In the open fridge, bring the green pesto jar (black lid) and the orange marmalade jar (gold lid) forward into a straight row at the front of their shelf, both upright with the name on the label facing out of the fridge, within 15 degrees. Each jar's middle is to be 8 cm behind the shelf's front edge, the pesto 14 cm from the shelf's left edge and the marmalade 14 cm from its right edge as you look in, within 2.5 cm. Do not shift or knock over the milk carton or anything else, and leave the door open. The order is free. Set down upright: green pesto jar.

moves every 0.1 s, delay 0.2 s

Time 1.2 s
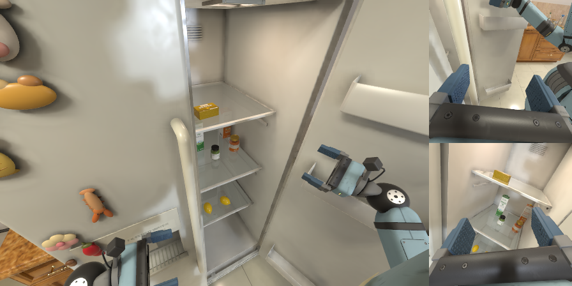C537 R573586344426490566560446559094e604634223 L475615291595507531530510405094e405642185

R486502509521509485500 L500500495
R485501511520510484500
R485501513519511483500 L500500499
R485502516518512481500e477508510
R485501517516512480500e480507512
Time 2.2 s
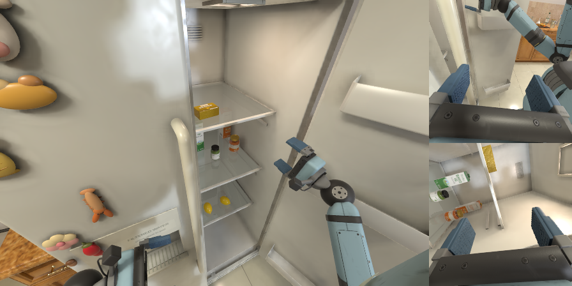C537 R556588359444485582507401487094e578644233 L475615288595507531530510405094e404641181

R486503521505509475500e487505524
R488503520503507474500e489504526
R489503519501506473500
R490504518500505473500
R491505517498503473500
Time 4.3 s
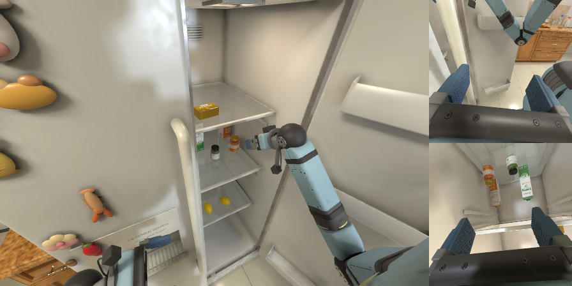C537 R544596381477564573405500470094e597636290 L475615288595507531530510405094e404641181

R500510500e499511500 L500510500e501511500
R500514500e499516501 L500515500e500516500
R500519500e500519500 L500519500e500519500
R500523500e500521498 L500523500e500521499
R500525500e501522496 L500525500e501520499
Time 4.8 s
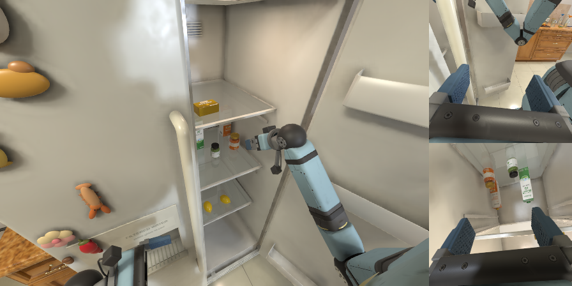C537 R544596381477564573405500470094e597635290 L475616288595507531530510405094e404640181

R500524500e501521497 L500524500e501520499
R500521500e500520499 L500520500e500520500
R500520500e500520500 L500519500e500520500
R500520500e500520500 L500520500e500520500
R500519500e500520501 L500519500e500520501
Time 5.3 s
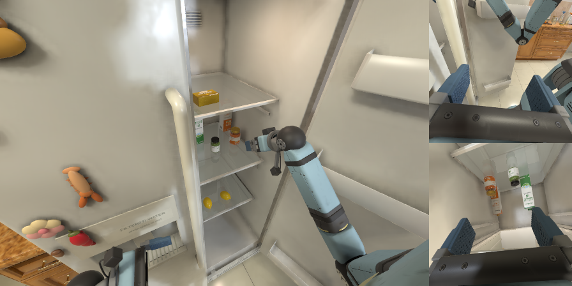C537 R544598381477564573405500470094e597636288 L475617288595507531530510405094e405640181

R500519500e500520500 L500520500e499520500
R500519500e500520500 L500519500e499520500
R500520500e500520500 L500520500e500520500
R500519500e500520500 L500519500e500520501
R500520500e500520500 L500520500e500520500
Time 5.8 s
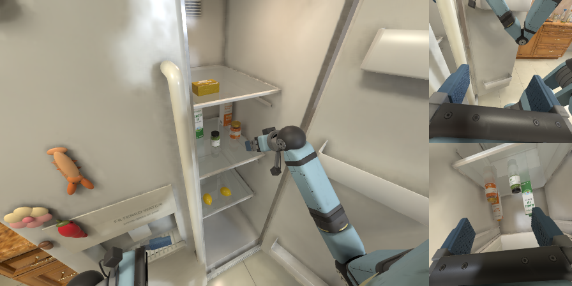C537 R544598381477564573405500470094e597635288 L475617288595507531530510405094e405640181

R500521500e500520499 L500520500e500520500
R500519500e500520500 L500519500e500520500
R500518500e500519501 L500518500e500520501
R500520500e500520500 L500520500e500520500
R500521500e500520499 L500521500e500520500
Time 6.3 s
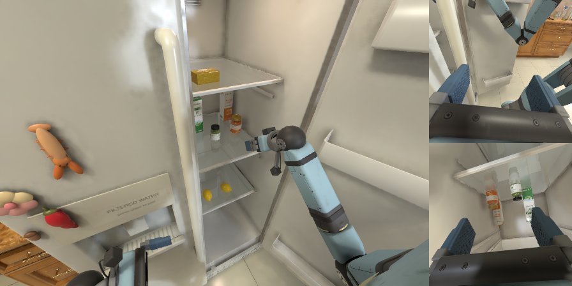C537 R544598381477564573405500470094e597636288 L475617288595507531530510405094e405640181

R500520500e500520500 L500520500e500520500
R500519500e500520501 L500519500e500520500
R500519500e500520501 L500520500e500520500
R500518500e500520502 L500518500e499520501
R500514500e499519505 L500514500e499520502
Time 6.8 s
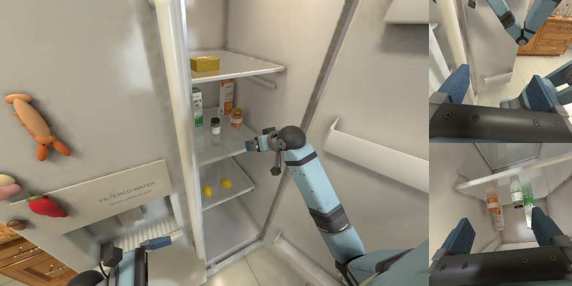C537 R544598381477564573405500470094e597635288 L475617288595507531530510405094e405640181

R500509500e499513504 L500509500e499514502
R500504500e500505501 Le500506501
Re500501499 L500501500
hold
hold
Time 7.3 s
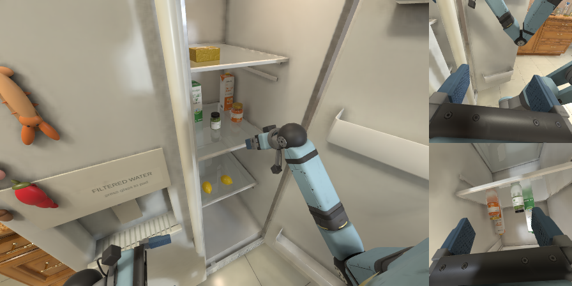C537 R544596381477564573405500470094e597636290 L475615288595507531530510405094e404641181

hold
R494501512500498500500 L500501500
R487501525500495500500
R481502536500494500500
R478502542500493500500
R476502544500493500500
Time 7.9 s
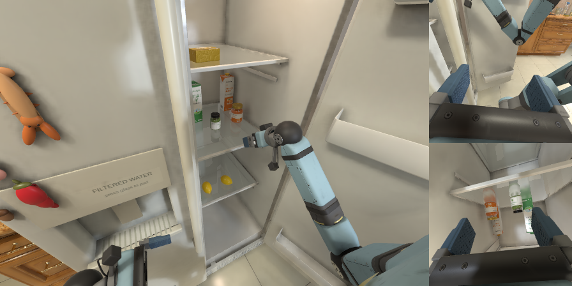C537 R541596387474564572406500466094e595635294 L475615288595507531530510405094e404641181

R476503545500493500500
R476504545500492500500
R476505545500492500500
R476506544500493500500
R476506544500493500500
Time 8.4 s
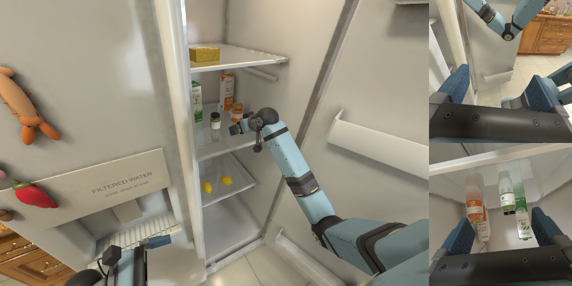C537 R528598411465565568411500454094e587628312 L475615288595507531530510405094e405641181

R477507544501493500500e476482526
R477508543501493500500e475482525
R480507536500494500500
R485506528500495500500
R492503515
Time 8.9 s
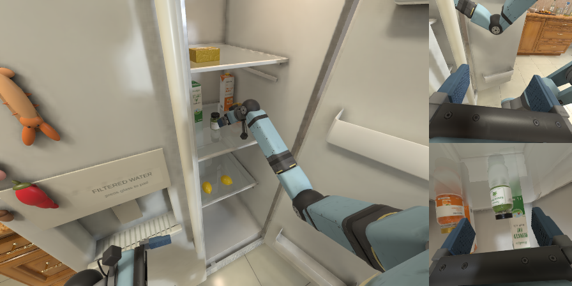C537 R515602436456565562419500442094e575618328 L475615288595507531530510405094e404641181

hold
hold
R500500500
R499501501
R495504505
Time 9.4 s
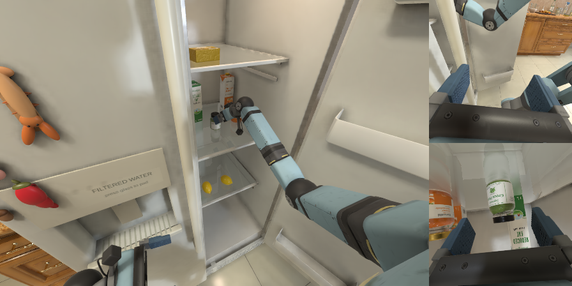C537 R511603444453565560421500438094e571614333 L475615288595507531530510405094e404641181

R491508510
R488512514
R486515517
R485515517
R486513516
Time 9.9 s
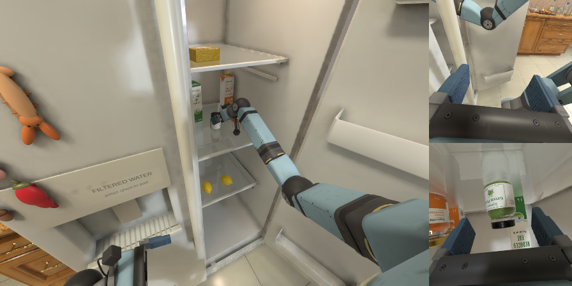C537 R507607448453565560421500438094e567612335 L475615288595507531530510405094e404641181

R490511513
R492508510
R494506508
R496504505
R498502502
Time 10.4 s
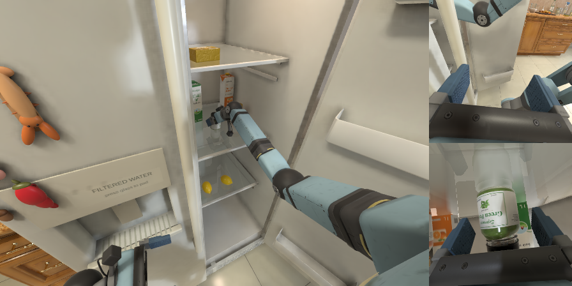C537 R500614456453565560421500438094e560607339 L475615288595507531530510405094e404641181

hold
hold
R500500500500500500460
R500500500500500500460
R500500500500500500460
R500500500500500500460
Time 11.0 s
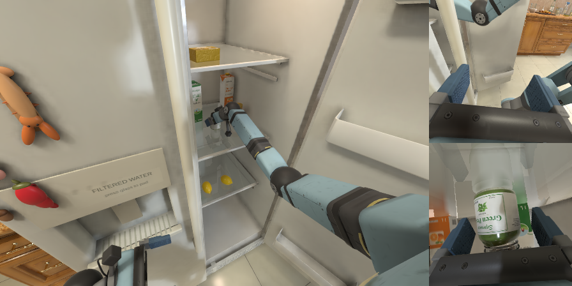C537 R499615457453565560421500438094e558606339 L475615288595507531530510405094e404641181

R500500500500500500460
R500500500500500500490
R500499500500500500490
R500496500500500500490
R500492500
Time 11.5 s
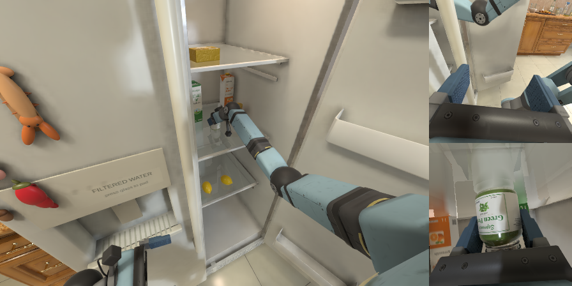C537 R499615457453565560421500438060e558606339 L475615288595507531530510405094e404641181

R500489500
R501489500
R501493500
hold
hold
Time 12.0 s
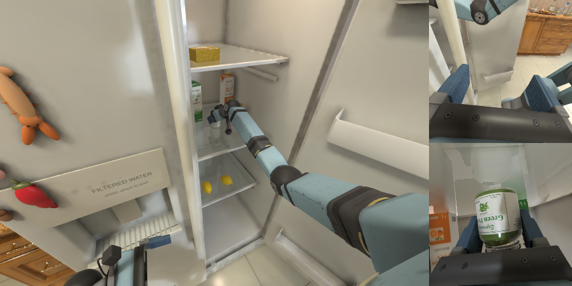C537 R499611458453565560421500438060e559605340 L475615288595507531530510405094e404641181

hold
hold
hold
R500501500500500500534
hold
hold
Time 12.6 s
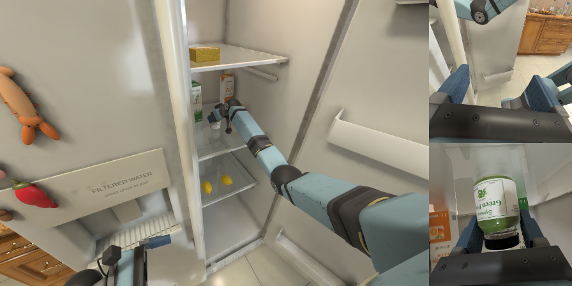C537 R499611458453565560421500438060e559605340 L475615288595507531530510405094e404641181

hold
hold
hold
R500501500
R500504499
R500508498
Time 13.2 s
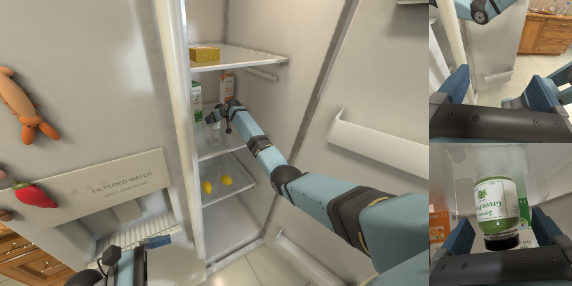C537 R499611458453565560421500438094e559605340 L475615288595507531530510405094e404641181

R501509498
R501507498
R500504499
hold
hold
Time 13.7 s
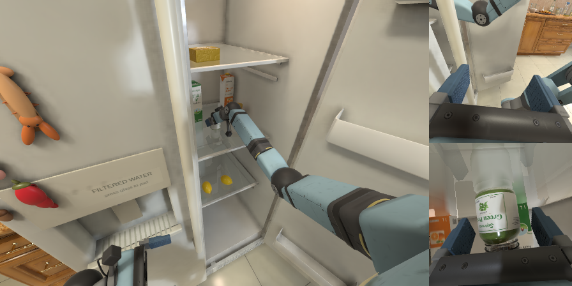C537 R500614457453565560421500438094e559607339 L475615288595507531530510405094e404641181

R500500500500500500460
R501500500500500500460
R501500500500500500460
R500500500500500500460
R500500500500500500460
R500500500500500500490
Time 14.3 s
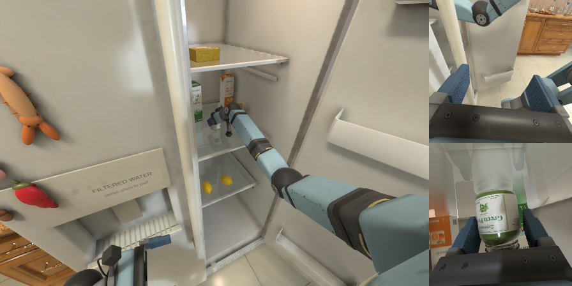C537 R500615457453565560421500438060e559607339 L475615288595507531530510405094e404641181

R500499500500500500490
R500495500500500500490
R500491500
R500489500
R500489499
hold
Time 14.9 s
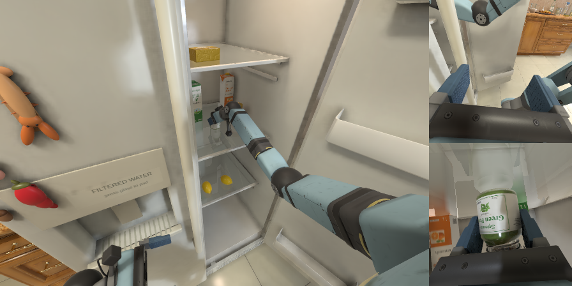C537 R500613457453565560421500438059e559606339 L475615288595507531530510405094e404641181

hold
hold
hold
R499498493500504500500
R498498485500509500500
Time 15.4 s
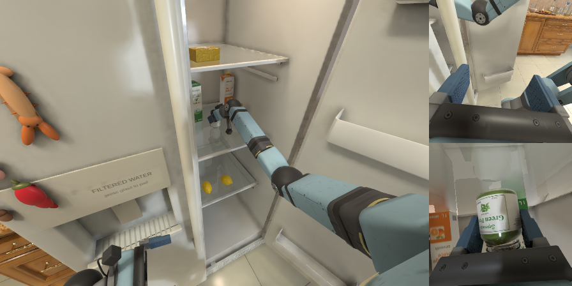C537 R500611456453565560421500438059e559606339 L475615288595507531530510405094e404641181

R497499479500513500500
R496499475500515501500
R495500472500516500500
R496500471500516500500
R495499470500516500500
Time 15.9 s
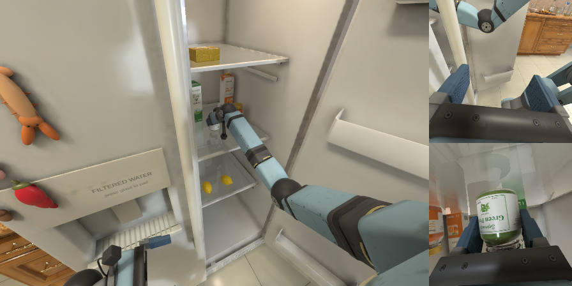C537 R498611446467565568410500457059e559613333 L475615288595507531530510405094e404641181

R495499468500517500500
R494499467500517500500
R494500466500516500500
R494501469500514500500
R495502473500512500500
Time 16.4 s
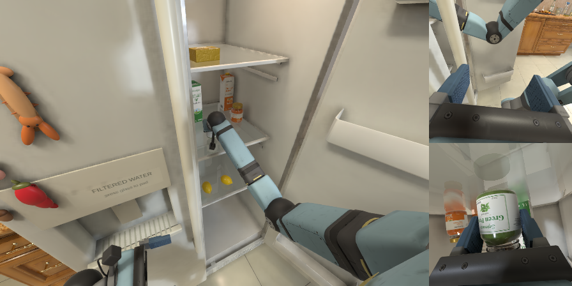C537 R496611429490565575401500487059e553623321 L475615288595507531530510405094e404641181

R497505483500508499500
R498508492
R499507498500501500500
R499505499
R499503499
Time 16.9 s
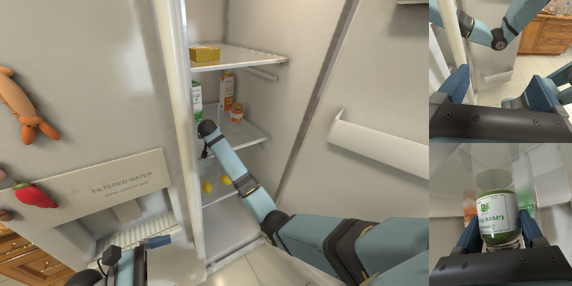C537 R494613419502565576400500502059e548628313 L475615288595507531530510405094e404641181

hold
hold
R500500500500500500535
hold
hold
hold
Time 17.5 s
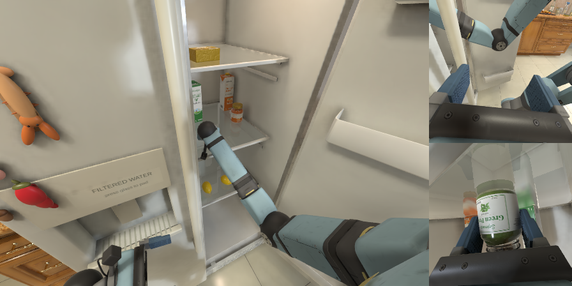C537 R494615419502565576400500503059e548629313 L475615288595507531530510405094e404641181

R500499499
R500494494
R500487488
R500480483
R500476481
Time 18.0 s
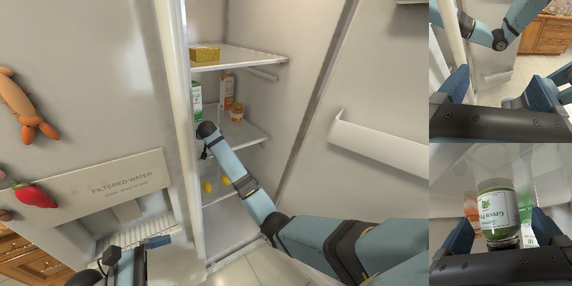C537 R494613417502565576400500503094e548629312 L475615288595507531530510405094e404641181

R503475491500504500500
R508476506500508500500
R513479523500511500500
R517481535501514500500
R519483540501515500500
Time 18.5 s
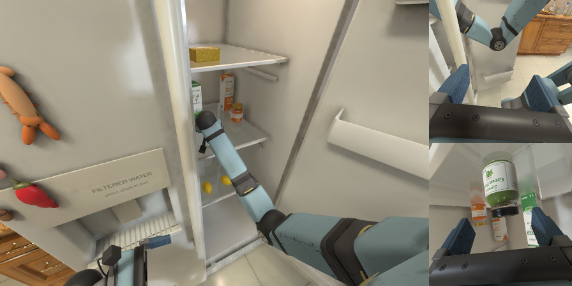C537 R496600414508565576401500511094e545627314 L475615288595507531530510405094e404641181

R520486542501515499500
R522490542501514499500
R523493543501514500500
R524497543501513500500
R525501542501512499500
